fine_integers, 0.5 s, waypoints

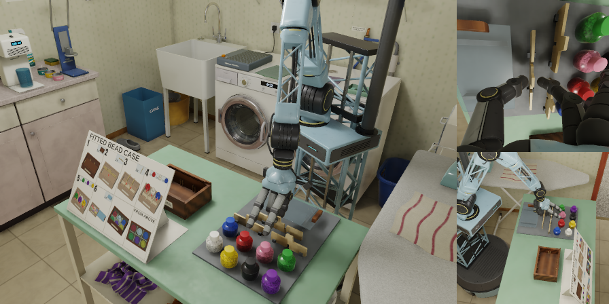R 479 331 889, 8 11 -99, 92 37 12, 17, tips 0 -21 176, 30 124 157, 0 19 178, -30 123 158. Camera 1099 1036 1670, -45 -74 -51, -86 51 1
47863,33124,88939,17486,25929,2178,1656,0,-2122,17576,3034,12447,15681,0,1865,17794,-3034,12334,15828

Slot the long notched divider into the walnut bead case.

47837,33102,88971,17479,25931,2188,422,0,-1434,17576,3034,12469,15719,0,1161,17803,-3034,12550,15647
